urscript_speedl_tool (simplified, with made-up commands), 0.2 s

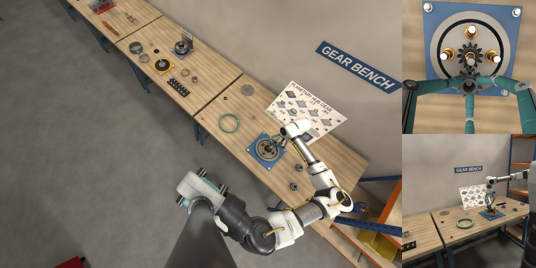R 528 1026 332, 0 100 0, -30 0 95, 26, tips 0 -20 198, 17 10 199, -16 11 199. Base. Camera 1123, -1 93 36, 100 1 0

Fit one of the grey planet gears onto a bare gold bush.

speedl(in_tool([0.000, 0.002, 0.022, 0.00, 0.00, 0.00]), a=5)
rq_move(239)
set_thumb([0.000, 0.000, 0.000])
set_index([0.000, 0.000, 0.000])
set_middle([0.000, 0.000, 0.000])
set_base([0.000, 0.000, 0.00])
